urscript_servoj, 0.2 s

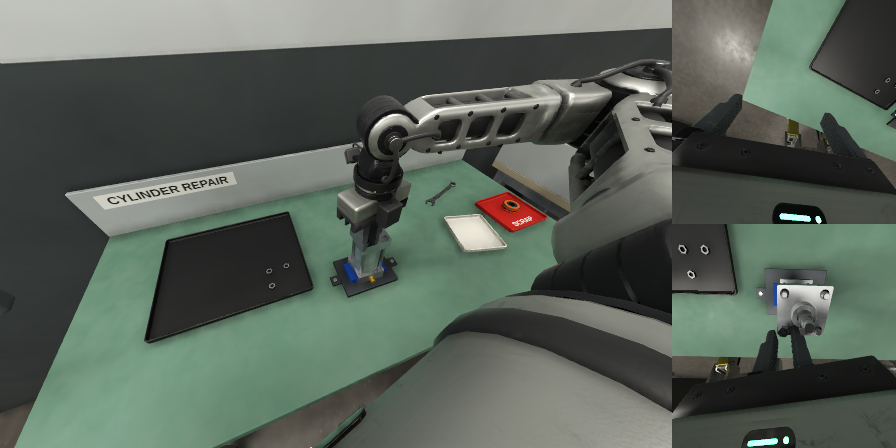R joints 104 70 -103 136 -86 87 -117, 308 -244 157, 0 0 -100, 4 -100 0, 19. L joints -32 133 36 112 123 -75 42, 395 257 253, 0 0 -100, 0 -100 0, 110. Torso joints 451. Base. Head -33 45. Camera 108 -44 477, 59 -39 -71, -54 -84 0
servoj([1.8148, 1.2271, -1.7897, 2.3663, -1.5057, 1.5186, -2.0496]) # right
rq_move(211) # right
servoj([-0.5515, 2.3213, 0.6340, 1.9467, 2.1413, -1.3046, 0.7316]) # left
rq_move(0) # left
set_torso([0.451])
set_base([0.000, 0.000, 0.0000])
set_head([-0.5753, 0.7838])

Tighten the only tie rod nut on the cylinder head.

servoj([1.8719, 1.2158, -1.8471, 2.3649, -1.4939, 1.5013, -1.7522]) # right
rq_move(248) # right
servoj([-0.5497, 2.3217, 0.6351, 1.9445, 2.1435, -1.3079, 0.7301]) # left
set_torso([0.450])
set_base([0.000, 0.000, 0.0001])
set_head([-0.5735, 0.7837])
